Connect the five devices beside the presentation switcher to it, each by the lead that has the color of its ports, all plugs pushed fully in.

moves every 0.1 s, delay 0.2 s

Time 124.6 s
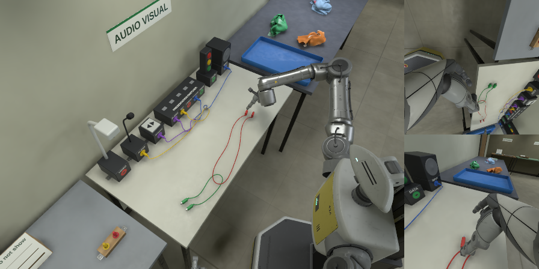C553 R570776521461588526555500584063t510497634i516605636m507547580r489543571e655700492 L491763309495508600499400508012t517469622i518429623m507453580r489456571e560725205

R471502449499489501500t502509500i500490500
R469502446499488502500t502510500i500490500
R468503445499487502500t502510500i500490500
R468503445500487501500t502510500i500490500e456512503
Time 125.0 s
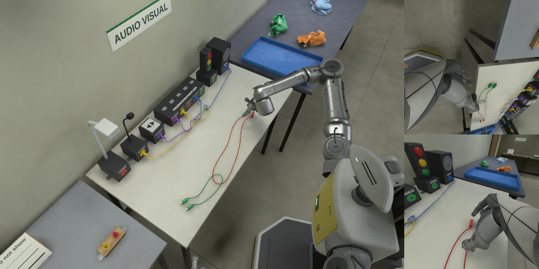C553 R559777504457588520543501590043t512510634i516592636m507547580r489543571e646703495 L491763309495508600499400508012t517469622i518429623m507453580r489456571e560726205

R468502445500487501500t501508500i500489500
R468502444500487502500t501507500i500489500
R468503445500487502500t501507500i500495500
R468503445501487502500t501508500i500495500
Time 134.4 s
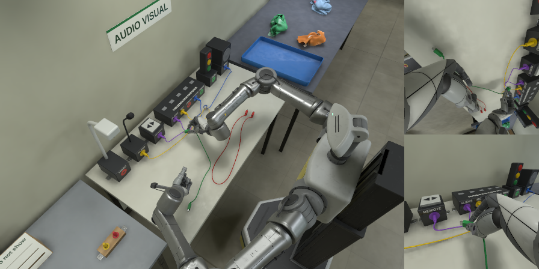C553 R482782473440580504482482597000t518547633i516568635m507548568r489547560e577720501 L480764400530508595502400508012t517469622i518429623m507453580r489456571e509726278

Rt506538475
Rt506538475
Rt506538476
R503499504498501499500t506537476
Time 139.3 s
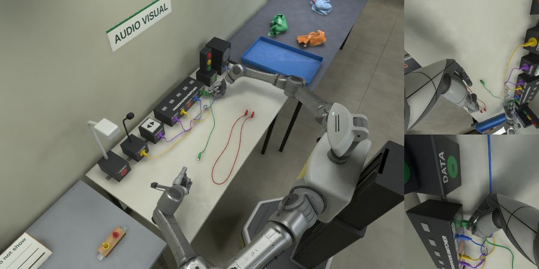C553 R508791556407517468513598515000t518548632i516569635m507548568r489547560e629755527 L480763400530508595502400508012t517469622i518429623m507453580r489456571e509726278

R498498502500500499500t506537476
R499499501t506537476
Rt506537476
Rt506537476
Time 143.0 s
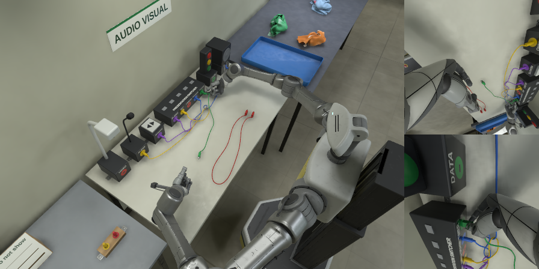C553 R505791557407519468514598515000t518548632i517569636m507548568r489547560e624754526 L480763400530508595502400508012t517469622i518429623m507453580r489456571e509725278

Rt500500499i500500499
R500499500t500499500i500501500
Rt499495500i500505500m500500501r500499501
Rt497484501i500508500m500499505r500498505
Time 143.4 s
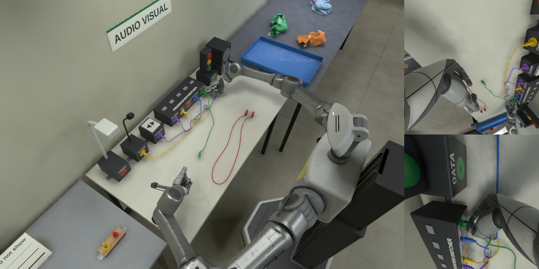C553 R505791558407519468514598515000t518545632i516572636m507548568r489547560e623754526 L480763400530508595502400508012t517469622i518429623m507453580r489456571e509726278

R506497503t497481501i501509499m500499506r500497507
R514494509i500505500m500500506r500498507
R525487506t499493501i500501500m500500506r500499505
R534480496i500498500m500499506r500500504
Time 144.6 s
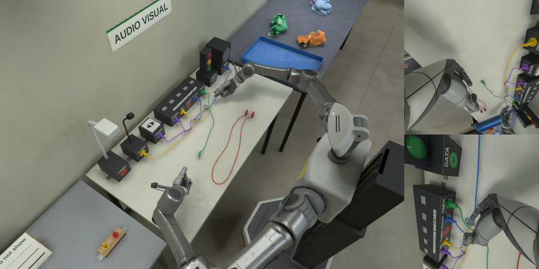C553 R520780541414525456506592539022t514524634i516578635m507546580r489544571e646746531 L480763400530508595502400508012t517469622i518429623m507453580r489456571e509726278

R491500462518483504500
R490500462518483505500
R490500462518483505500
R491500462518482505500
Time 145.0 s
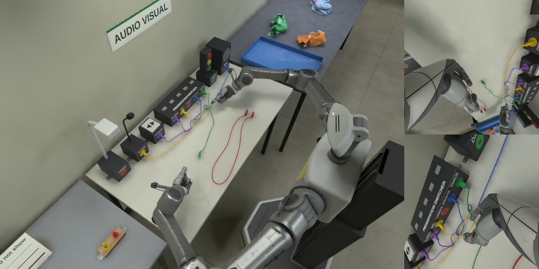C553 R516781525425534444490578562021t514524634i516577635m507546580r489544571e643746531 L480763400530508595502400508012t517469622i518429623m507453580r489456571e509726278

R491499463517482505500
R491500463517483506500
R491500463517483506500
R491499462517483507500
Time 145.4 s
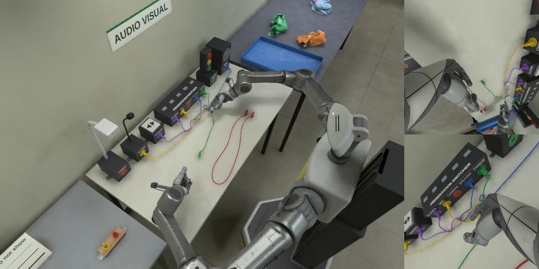C553 R512782509437545437468559574021t514524634i516577635m507546580r489544571e638745531 L480763400530508595502400508012t517469622i518429623m507453580r489456571e509726278

R491500462517482507500
R492500463517482507500
R491499463517482507500
R492500463516483507500
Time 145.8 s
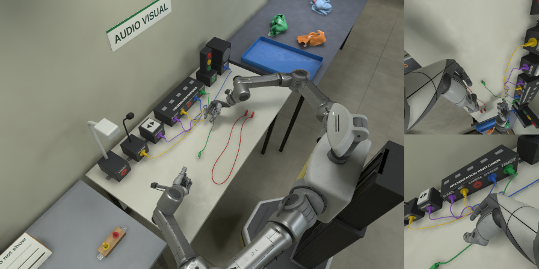C553 R508783494448556435445537575021t514524634i516577635m507546580r489544571e632746530 L480763400530508595502400508012t517469622i518429623m507453580r489456571e509726278

R491500463516483508500
R492500463516482508500
R492500463516482508500
R492499463515483508500
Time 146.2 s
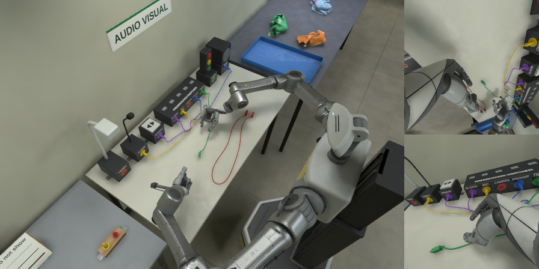C553 R504783479458567438425513565021t514524634i516577635m507546580r489544571e624746528 L480763400530508595502400508012t517469622i518429623m507453580r489456571e509726278

R493500467514484508500
R495500472512486507500
R496500477509489505500
R498499483507492504500
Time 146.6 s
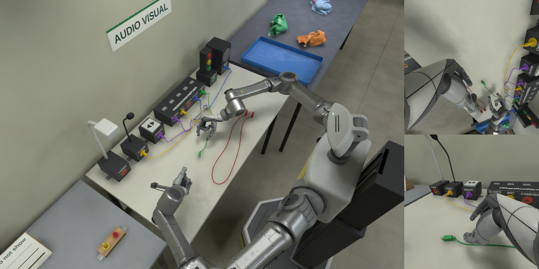C553 R500784464465576445411492545021t514524634i516577635m507546580r489544571e615746525 L480764400530508595502400508012t517469622i518429623m507453580r489456571e509726278

R499499489504495503500
hold
hold
hold
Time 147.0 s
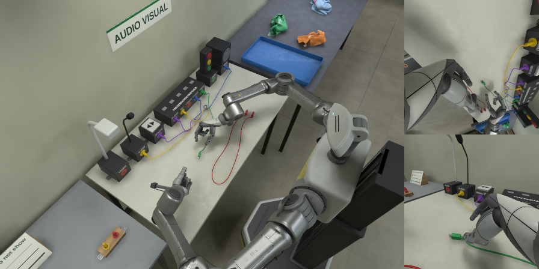C553 R498784457467580449407482532021t514524634i516577635m507546580r489544571e611745523 L480764400530508595502400508012t517469622i518429623m507453580r489456571e509726278

hold
hold
R500499501
hold
hold
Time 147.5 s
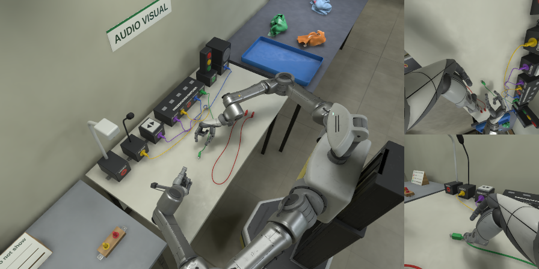C553 R498785457467580449407482532021t514524634i516577635m507546580r489544571e611745523 L480763400530508595502400508012t517469622i518429623m507453580r489456571e509726278

hold
R500505493t501502500i500498500
R499511486500499500500t501505500i500496500
R498517480t501505500i500495500
R498520480t501505500i500495500
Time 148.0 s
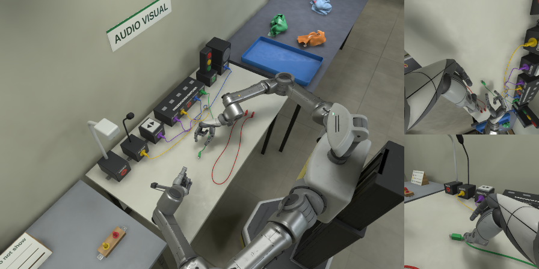C553 R498785456467580449407482532021t514525634i516577635m507546580r489544571e610746523 L480763400530508595502400508012t517469622i518429623m507453580r489456571e509726278

R499520484t501504500i500495500
R500517492t500504499i500496499
R501514498t501518495i502483495m500501498r500500498
R502511500t500499500i500499500m499501500r500500501
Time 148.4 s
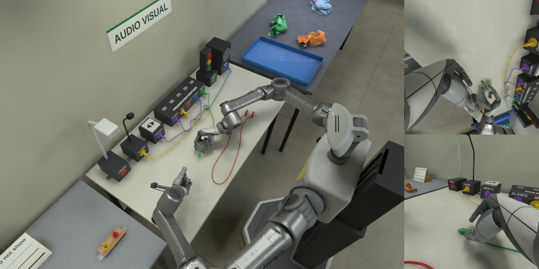C553 R496793449468580449407482531011t515531634i517571635m507546580r489544571e606753519 L480764400530508595502400508012t517469622i518429623m507453580r489456571e509726278

R502506500t500510497i501490497m499500499r500500499
R501504500t500504499i501495499m500500497r500500497
Rt500508498i501493498
Rt500505499i501495499m500500497r500500497
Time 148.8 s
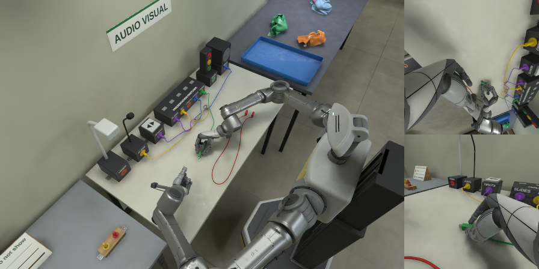C553 R497798448468580449407482531001t517538633i517563634m507547579r489544571e606756518 L480763400530508595502400508012t517469622i518429623m507453580r489456571e509726278

Rt499503499i500497499m500500497r500500497
R501501500t499501500i500498500m500500497r500500497
Rt499500500i500499500m500500497r500501497
R501501500t499498501i500501500m500500497
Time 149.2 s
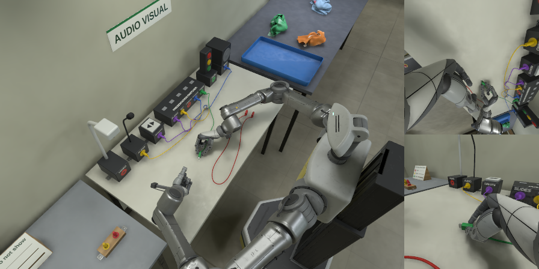C553 R496798448468580449407482531000t517539633i517563634m507547575r489544566e606756518 L480763400530508595502400508012t517469622i518429623m507453580r489456571e509726278

R501500500t499499501i500499500m500500499r500501500
Ri500500501m500500502r500500502
Rt500498500m500500503r500500503
Rt501507500m500500503r500499503
Rt506530489i500500499
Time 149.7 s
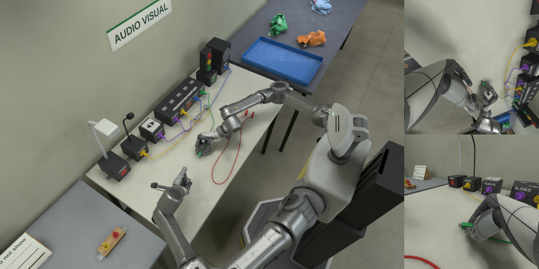C553 R496798448468580449407482531002t517538634i517565635m507547573r489545565e606756518 L480763400530508595502400508012t517469622i518429623m507453580r489456571e509726278

Rt507533486
Rt505526487i500494498
Rt503515492i502486497
Rt502511494i502485497
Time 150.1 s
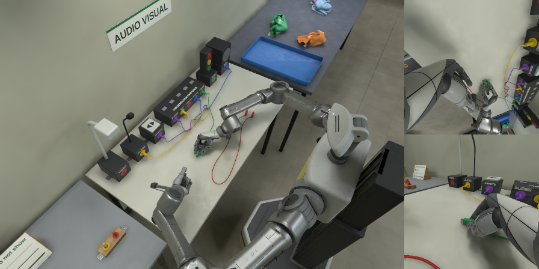C553 R496799448468580449407482531000t520555629i516576637m507547575r489544567e606756518 L480764400530508595502400508012t517469622i518429623m507453580r489456571e509726278

Rt501510495
Rt501510495
Rt501509495
hold
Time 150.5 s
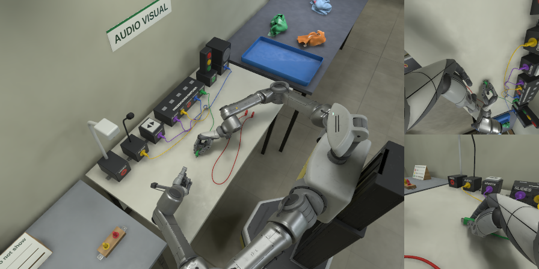C553 R496799448468580449407482531000t520555629i515576637m507547575r489544567e606756518 L480763400530508595502400508012t517469622i518429623m507453580r489456571e509726278

hold
Rt498495503m500500504r500500503
Rt499502500i503478494m500500501r500501500
Rt501511495i504475492m500500497r500500497
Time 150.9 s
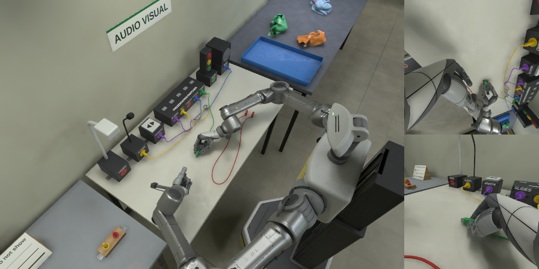C553 R496799448468580449407482531000t519553630i516575637m507547575r489544567e606756518 L480763400530508595502400508012t517469622i518429623m507453580r489456571e509726278

Rt502519491i503482494m500500497r500500497
Rt503521491m500500497r500500497
Rt503520491m500500497r500501497
Rt503519491m500500497
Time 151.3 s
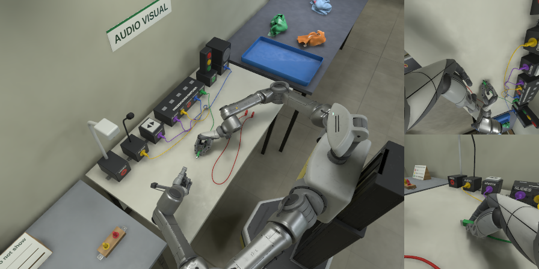C553 R496799448468580449407482531000t518547632i516570635m507547574r489544566e606756518 L480763400530508595502400508012t517469622i518429623m507453580r489456571e509726278

Rt502518491i503481494m500500497r500501497
hold
Rt503518491m500501497r500501498
R501497500
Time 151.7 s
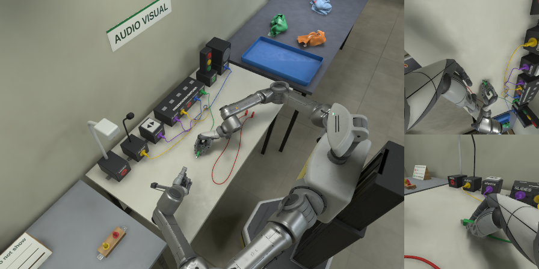C553 R496799448468580449407482531000t518549632i516571636m507547570r489545562e606756518 L480763400530508595502400508012t517469622i518429623m507453580r489456571e509726278

R501494500
R501490501
R502487503
R502483506
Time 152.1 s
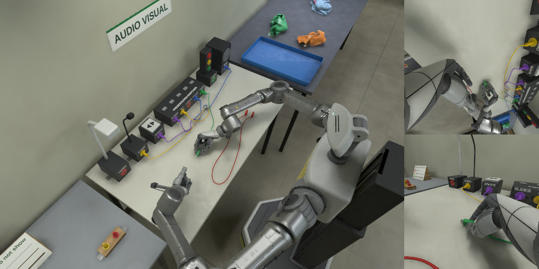C553 R496797448468580449407482531000t519549632i516571636m507548568r489546560e606756518 L480764400530508595502400508012t517469622i518429623m507453580r489456571e509726278

R503479510
R502477513
R502478513
R502484510
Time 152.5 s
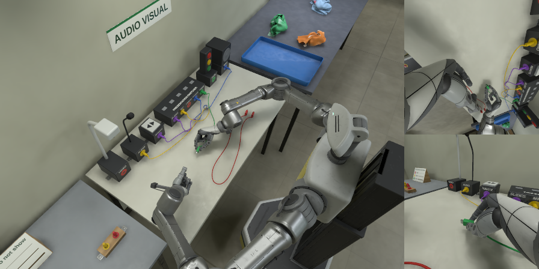C553 R497790451468580449407482531000t519549632i516571636m507548568r489546560e607751520 L480764400530508595502400508012t517469622i518429623m507453580r489456571e509726278

R502491504t504519491i503481495
hold
hold
hold
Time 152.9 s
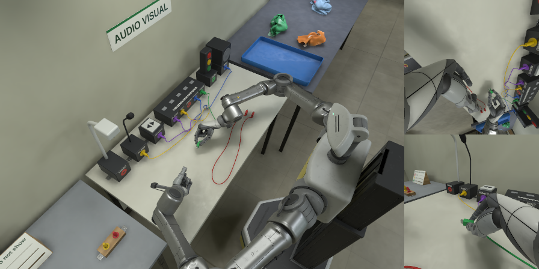C553 R497785454468580449407482531000t519550632i516572636m507548568r489546560e608746522 L480763400530508595502400508012t517469622i518429623m507453580r489456571e509726278

R503499507498502498500
R506499514496505496500
R508499523493508493500
R510499529491510491500
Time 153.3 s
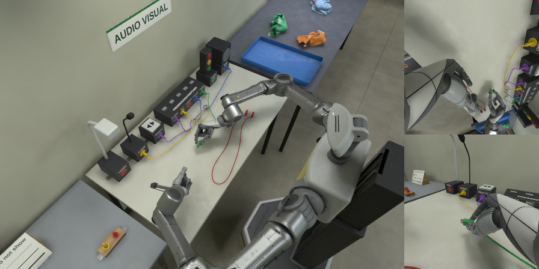C553 R497785456468579448407484533000t519551631i516572636m507548568r489546560e609746522 L480764400530508595502400508012t517469622i518429623m507453580r489456571e509726278

R512498536489513489500
R514498541488514487500
R515498545487516486500
R515498546486516487500
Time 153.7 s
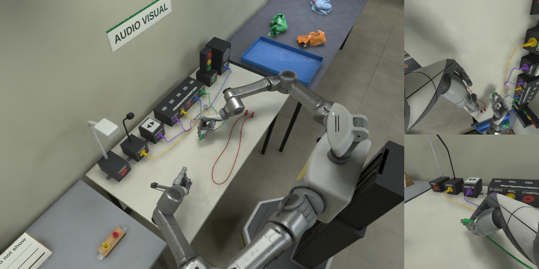C553 R502785468470576442413502548000t519551631i516572636m507548568r489546560e615744525 L480764400530508595502400508012t517469622i518429623m507453580r489456571e509726278

R516498546486517487500
R516499546485517488500
R516499546485518488500
R516499546485518489500t505520489i504477493
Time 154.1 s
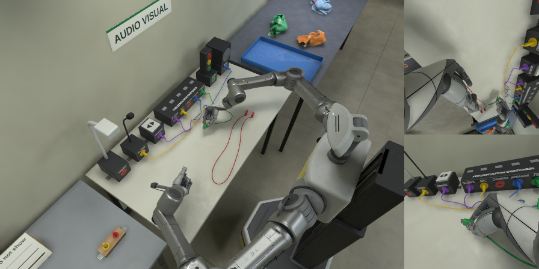C553 R508784486469569435429529564000t519551631i516572636m507548568r489546560e624742529 L480763400530508595502400508012t517469622i518429623m507453580r489456571e509726278

R517498547485518490500t504518491i503480494
R517499547485518491500t505520489i504477493
R517498547485518492500t504519490i503478493
R517499546485519492500i504477493
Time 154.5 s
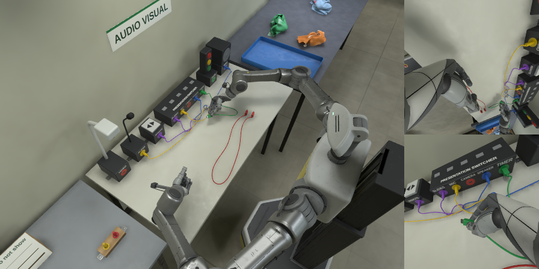C553 R514783505461559429452553570000t519551631i516573636m507548568r489546560e633741531 L480763400530508595502400508012t517469622i518429623m507453580r489456571e509726278

R518499547485519493500t505523487i504472491
R518499547485519494500t506527483i506468488
R518499547484520495500t507530480i507464485
R518499546484520495500t507533478i508460482e509499501
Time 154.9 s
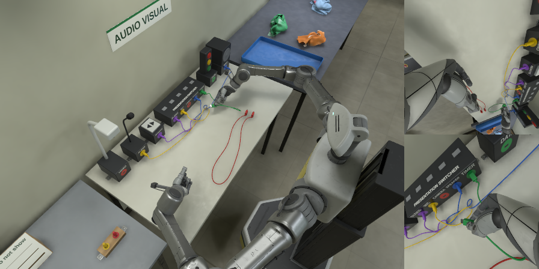C553 R521783525447548430477572566000t519552631i516573636m507548568r489546560e639741532 L480763400530508595502400508012t517469622i518429623m507453580r489456571e509726278

R518499547485520496500t507535475i509456478
R518498547485520498500t507534475
R519499547485520499500t507533476i509455478
R519499548485521500500t506532477
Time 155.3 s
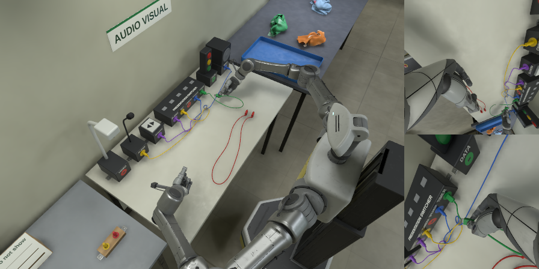C553 R527782544431536437499586551000t520555629i516574636m507548568r489546560e645740532 L480763400530508595502400508012t517469622i518429623m507453580r489456571e509726278

R518498547485521501500
R517500546486520501500
R512504543487518501500t506531478i510453477
R504509538490515501500
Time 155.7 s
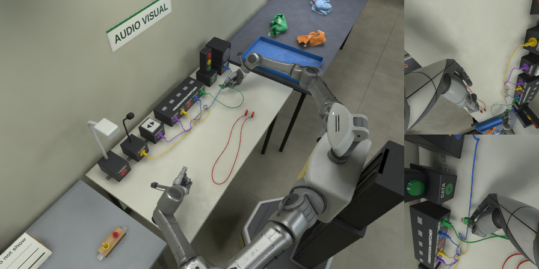C553 R534781564415524453510595530000t520556629i515575636m507548568r489546560e648743532 L480763400530508595502400508012t517469622i518429623m507453580r489456571e509726278

R492517530494509501500
R482520522498504501500
R479516514
R482509509
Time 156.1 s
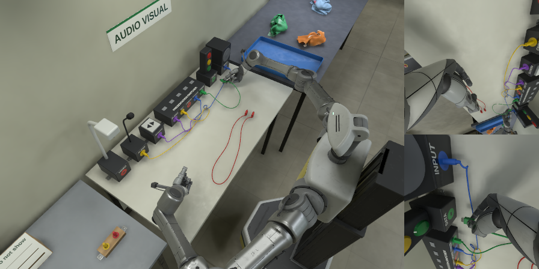C553 R534786580408517466513598515000t520556628i515575636m507548568r489546560e642747531 L480763400529508595502400508012t517469622i518429623m507453580r489456571e509726278

R490502504t503526483i510451475
Rt502523487i509454479
Rt501517491i507460484m500501499r500501499
Rt500510495i506468489m500501498r500501498
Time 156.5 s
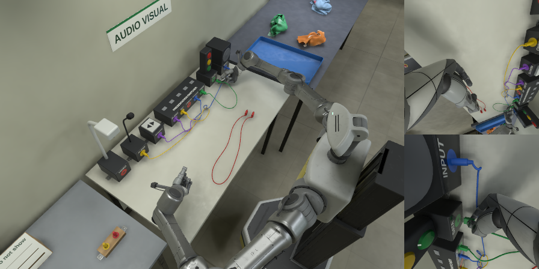C553 R528790584407517466512598515000t520556629i515575636m507548568r489546560e627750528 L480764400530508595502400508012t517469622i518429623m507453580r489456571e509725278

R500499499t499508497i504473492r500501499
Rt500511495m499500500
Rt501514494r500500501
Rt501516493
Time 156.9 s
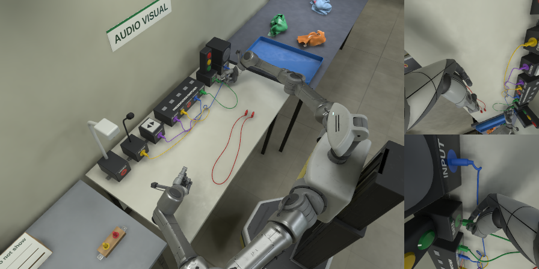C553 R528790584407517467513598516000t518548633i517570636m507549566r489547559e627750528 L480763400530508595502400508012t517469622i518429623m507453580r489456571e509726278

R502499498t501516493m500500501
R503499496t501516493 B502499500
R503499495t501516493 B504497500
R503499494t501516493 B505496500
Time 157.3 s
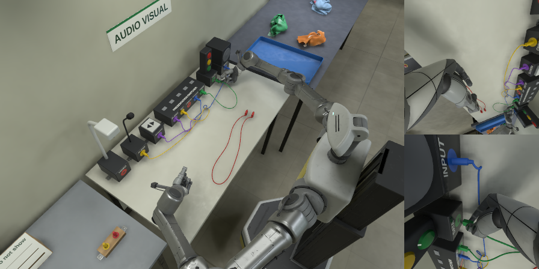C553 R528790584407517467513598516000t518547633i516569636m507549567r489547560e627750528 L480763400530508595502400508012t517469622i518429623m507453580r489456571e509726278

R504500493t501516493 B506496500
R506499491t501516493 B508495500
R506498489t501516493 B509494500
R506500488t501516493 B510493501
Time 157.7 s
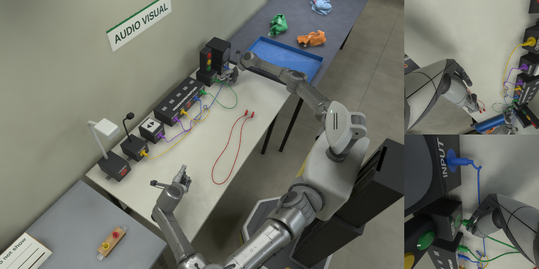C553 R529790584407517467513598516000t518547633i516569636m507549567r489547560e631750531 L479763402530508595502400508012t517469622i518429623m507453580r489456571e508726280

R507499488t501516493 B511493501
R507499486t501516493 B512492500
R507499486t501516493 B513492500
R508499485t501516493 B513491500
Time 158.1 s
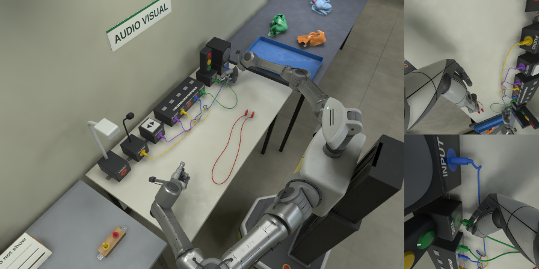C553 R528790584407517467513598516000t518547633i516569636m507549567r489547560e636750537 L477763407529508595502400508012t517469622i518429623m507453580r489456571e506726284

R508498485t501516493 B514491501
R509499484t501516493 B514490501
R508499483t501516493 B515491501
R508499484t501516493 B515490500
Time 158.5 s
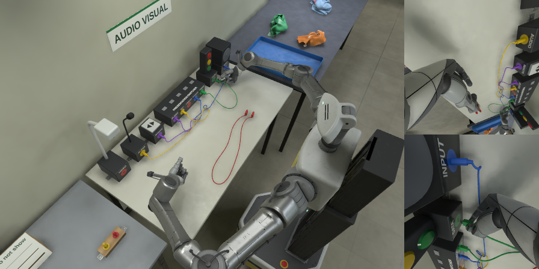C553 R528789584407517467513598516000t518547633i516569636m507549567r489547560e642749543 L474763413529508595502400508012t517469622i518429623m507453580r489456571e504726290

R508499484t501516493 B515490500
R509499484t501516493 B514490500
R509499484t501516493 B514491501
R508497485t501516493 B513491501
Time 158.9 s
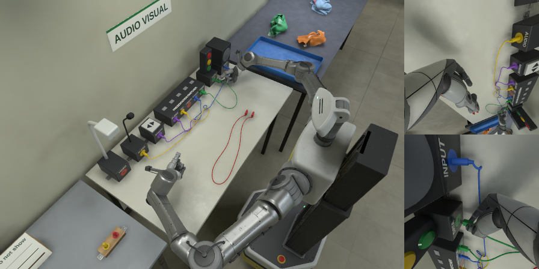C553 R528790584407517467513598516000t518547633i516569636m507549567r489547560e646748550 L472764419529508595502400508012t517469622i518429623m507453580r489456571e501726297

R507499485t501516493 B513492500
R507499486t501516493 B512492500
R506499488500500500500t501516493 B512493500
R505500489t501516493 B510493501
